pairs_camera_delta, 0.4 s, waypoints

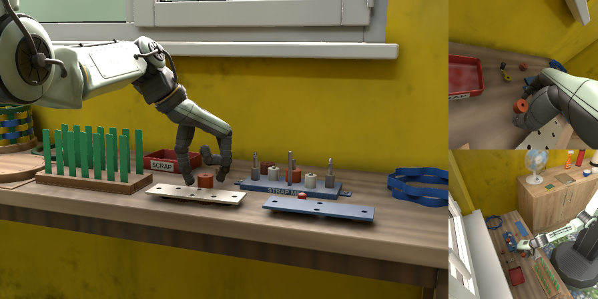R -38 52 997, 0 97 23, 95 -7 30, 27, tips 20 24 149, 20 88 150, 8 52 89, -13 48 79. Camera 304, 0 -97 -23

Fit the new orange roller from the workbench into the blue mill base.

position x=+0 y=+0 z=+0 grip=-8 thumb thumb_x=+0 thumb_y=+6 thumb_z=+0 index index_x=+0 index_y=-4 index_z=+0 middle middle_x=+0 middle_y=+0 middle_z=+0 ring ring_x=+0 ring_y=+0 ring_z=+0
